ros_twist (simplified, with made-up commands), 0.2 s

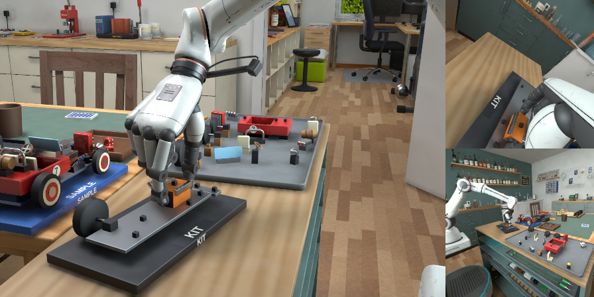R 593 -148 814, 1 -2 -100, 18 98 -2, 36, tips 20 26 176, 22 103 177, 9 64 89, -15 61 79, -31 60 72. Base. Camera 270 585 1137, 29 -91 -30, -95 -31 1

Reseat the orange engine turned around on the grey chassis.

twist: {linear: {x: 0.000, y: 0.000, z: 0.011}, angular: {x: 0.00, y: 0.00, z: 0.00}}
gripper: {position: 0.021}
thumb: {thumb_x: -0.012, thumb_y: -0.097, thumb_z: 0.036}
index: {index_x: -0.017, index_y: 0.093, index_z: 0.040}
middle: {middle_x: 0.000, middle_y: 0.000, middle_z: 0.000}
ring: {ring_x: 0.000, ring_y: 0.000, ring_z: 0.000}
little: {little_x: 0.000, little_y: 0.000, little_z: 0.000}
cmd_vel: {linear: {x: 0.000, y: 0.000}, angular: {z: 0.00}}
